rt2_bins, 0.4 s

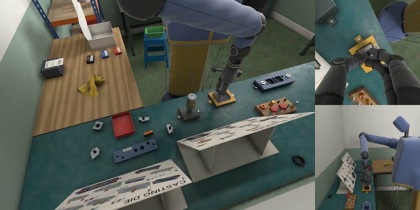R 466 86 71, -3 -3 -100, -95 30 2, 0, tips 0 -10 175, 15 13 178, -15 1 174. Base. Camera 1044 -218 721, -60 -5 -80, -1 100 -5

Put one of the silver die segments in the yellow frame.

0 129 129 124 130 129 126 255 128 128 128 128 128 128 128 128 128 128 128 128
